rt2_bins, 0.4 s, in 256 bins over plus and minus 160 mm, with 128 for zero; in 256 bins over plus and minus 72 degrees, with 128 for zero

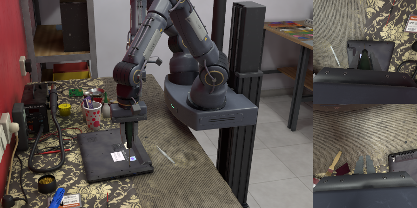R 305 -36 122, 0 0 -100, 8 100 0, 8. L 422 397 147, 0 0 -100, 100 1 0, 26. Base. Camera 588 1452 747, -22 -89 -41, -97 23 1

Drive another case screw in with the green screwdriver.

0 128 128 128 128 128 128 235 128 128 119 128 128 128 255 128 128 128
